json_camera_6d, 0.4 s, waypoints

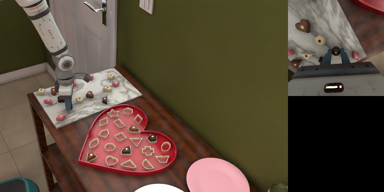R -318 37 1268, -7 77 63, 9 63 -77, 29. Base. Camera 1657, 8 -77 -63
{"arm": {"position": [-0.318, 0.037, 1.268], "rotation": [0.993, -0.005, 0.115, 0.092, 0.633, -0.768], "gripper": 0.029}, "base": [0.000, 0.000, 0.000]}

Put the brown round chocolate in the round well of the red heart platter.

{"arm": {"position": [-0.310, 0.021, 1.247], "rotation": [0.993, -0.004, 0.115, 0.092, 0.633, -0.769], "gripper": 0.027}, "base": [0.000, 0.000, 0.000]}
